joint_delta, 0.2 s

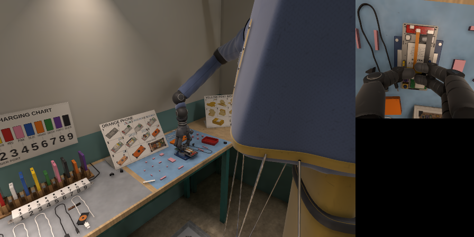R joints 72 70 -112 113 -56 -21 65, 501 -483 38, -1 -2 -100, 45 89 -2, 0, tips 0 -11 158, 15 8 160, -15 9 160. Torso joints 918. Base. Camera 155 648 676, 30 -89 -33, -95 -30 -5

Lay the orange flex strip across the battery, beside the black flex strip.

R500499500499500500500520t500487500i500513500m500513500 B500500500
